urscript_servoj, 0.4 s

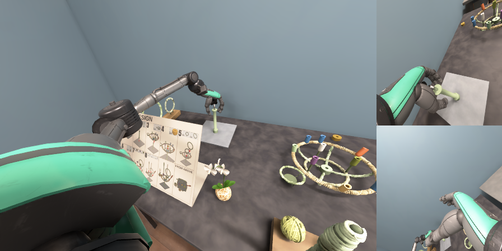R joints 35 63 19 121 -73 51 -99, 472 -223 535, 12 99 4, 99 -12 -5, 96, tips 15 -12 123, 21 106 124, 4 106 125, -13 107 122, -28 104 102. L joints 83 65 -66 64 98 -60 -29, 629 469 153, 0 -1 -100, -93 37 0, 41, tips 15 -19 124, 24 -74 125, 6 -74 125, -10 -40 66, -22 -39 59. Torso joints 180. Base. Head 48 28. Camera 153 68 521, 48 66 -57, 73 -67 -15
servoj([0.6146, 1.1008, 0.3256, 2.1047, -1.2679, 0.8931, -1.7331]) # right
rq_move(0) # right
set_thumb([0.015, -0.012, 0.123]) # right
set_index([0.021, 0.106, 0.124]) # right
set_middle([0.004, 0.106, 0.125]) # right
set_ring([-0.013, 0.107, 0.122]) # right
set_little([-0.028, 0.104, 0.102]) # right
servoj([1.4560, 1.1393, -1.1546, 1.1140, 1.7053, -1.0408, -0.5146]) # left
rq_move(147) # left
set_thumb([0.015, -0.019, 0.124]) # left
set_index([0.024, -0.074, 0.125]) # left
set_middle([0.006, -0.074, 0.125]) # left
set_ring([-0.010, -0.040, 0.066]) # left
set_little([-0.022, -0.039, 0.059]) # left
set_torso([0.180])
set_base([0.000, 0.000, 0.0000])
set_head([0.8429, 0.4809])

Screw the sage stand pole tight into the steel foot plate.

servoj([0.6155, 1.1012, 0.3242, 2.1041, -1.2679, 0.8926, -1.7333]) # right
servoj([1.4793, 1.1977, -1.2458, 1.3685, 1.1826, -1.0049, 0.4755]) # left
rq_move(186) # left
set_thumb([0.016, -0.029, 0.122]) # left
set_index([0.024, -0.067, 0.124]) # left
set_middle([0.006, -0.067, 0.124]) # left
set_ring([-0.010, -0.040, 0.065]) # left
set_little([-0.021, -0.039, 0.059]) # left
set_base([0.000, 0.000, -0.0003])
set_head([0.8415, 0.4802])
